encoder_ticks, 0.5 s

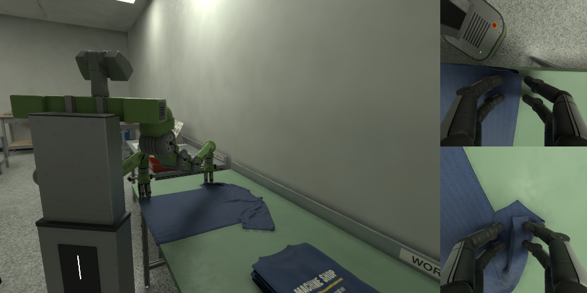R joints 13 53 2 47 135 126 109, 664 -335 843, 0 0 -100, 97 22 0, 30, tips 18 -23 146, 18 23 147, -18 23 147, -18 -23 147. L joints -29 -25 75 61 122 145 5, 415 13 836, 0 0 -100, 83 56 0, 32, tips 19 24 146, 18 -24 146, -18 -24 146, -18 24 146. Torso joints 656. Base. Camera -813 -521 1435, 97 7 -22, 8 -100 3
2197,2647,2067,2583,3586,3483,3292,30,18,-23,146,18,23,147,-18,23,147,-18,-23,147,1720,1768,2904,2740,3440,3695,2110,32,19,24,146,18,-24,146,-18,-24,146,-18,24,146,656,0,0,2048

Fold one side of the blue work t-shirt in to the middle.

2197,2647,2067,2584,3586,3483,3292,17,18,-17,146,18,16,147,-18,15,147,-18,-15,147,1711,1762,2899,2749,3440,3693,2120,22,19,18,146,18,-19,147,-18,-19,147,-18,17,146,655,0,0,2048
